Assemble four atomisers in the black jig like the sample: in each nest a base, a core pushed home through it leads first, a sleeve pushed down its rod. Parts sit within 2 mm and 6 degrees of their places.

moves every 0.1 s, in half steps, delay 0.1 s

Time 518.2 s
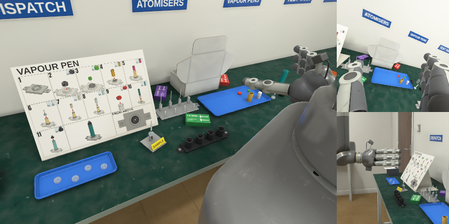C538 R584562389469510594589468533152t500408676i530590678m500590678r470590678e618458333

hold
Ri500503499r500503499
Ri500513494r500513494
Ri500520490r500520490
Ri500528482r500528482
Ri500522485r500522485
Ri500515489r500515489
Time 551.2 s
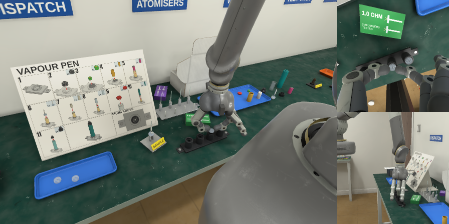C538 R547623387507600500599493508012t500481658i530610668m500516660r470610668e554458364

hold
hold
R500500500
R500502500
R501506498
R500508500
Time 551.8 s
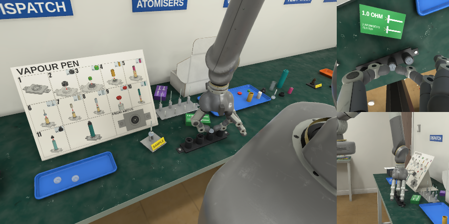C538 R547623387507600500599493508012t500481658i530610668m500516660r470610668e554458364

R500506500
R500504500m500497499
Rt500501500m500499500
Rt500499500m500501500
Rt500497500m500502500
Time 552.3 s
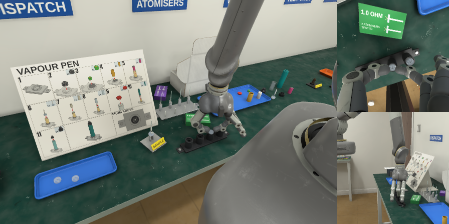C538 R547624387507600500599493508012t500481658i530610668m500516661r470610668e553459365

Rt500496500m500504500
hold
Rt500497501
Rt500497501
hold
Rt500497501
hold
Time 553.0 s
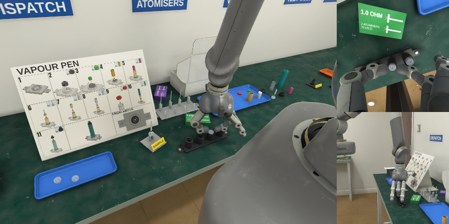C538 R547624387507600500599493508020t500477657i530610668m500520661r470610668e553459365

hold
R498482499
R495462497
R476444490t500501500i500506496r500506496
R453442479500502500500t500502500i500510493r500510493
R426462470500506500500i500511492r500511492
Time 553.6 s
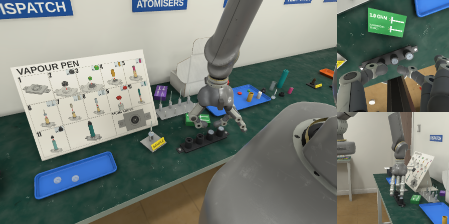C538 R542613384507600501600493507020t500476658i530615665m500520661r470615665e554450359

R408486461500508500500i500508493r500508493
R401498457498506499500i500505496r500505496e411494485
R400500459500506500500i500503497r500503497e415498482
R400500459500506500500i500502498r500502498e422502481
R402500458500506500500
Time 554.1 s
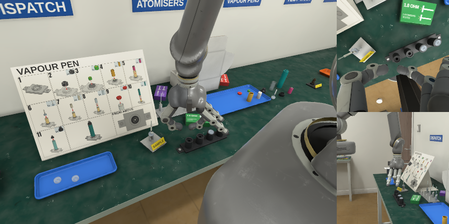C538 R515612373507600500600493500019t500477658i530622659m500520661r470622659e532448353

R401500457499506502500
R401500457499506502500i500503497r500503497e451510487
R402500458500506500500i500503497r500503497e453512488
R402500458500506500500i500503497r500503497e456514489
R400500459499506502500i500503497r500503497
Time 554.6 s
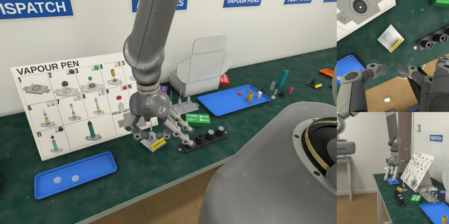C538 R488612361508600500600492494019t500477658i530619662m500520661r470619662e517451349

R400500459499506502500i500503497r500503497e456518489
R402500458500506500500i500503497r500503497e457522492
R402500458500508500500i500503497r500503497e455524491
R400500459499508502500e460528496
R400502459499506502500i500505496r500505496e460532496
